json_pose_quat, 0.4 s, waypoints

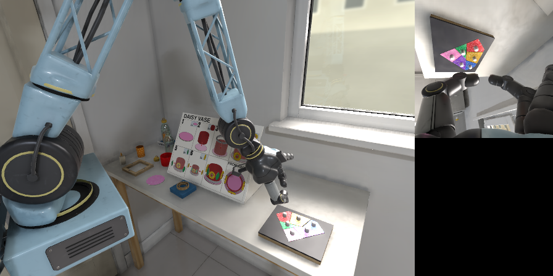R 622 -175 887, 53 -21 -82, 73 61 31, 17, tips 0 -21 157, 30 125 157, 0 19 160, -30 124 157. Camera 102 -534 1326, 52 76 -38, 81 -58 -6
{"arm": {"position": [0.622, -0.175, 0.887], "rotation": [0.297, 0.439, 0.848, 0.027], "gripper": 0.017, "thumb": [0.000, -0.021, 0.157], "index": [0.030, 0.125, 0.157], "middle": [0.000, 0.019, 0.160], "ring": [-0.030, 0.124, 0.157]}}

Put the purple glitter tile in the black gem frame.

{"done": true}
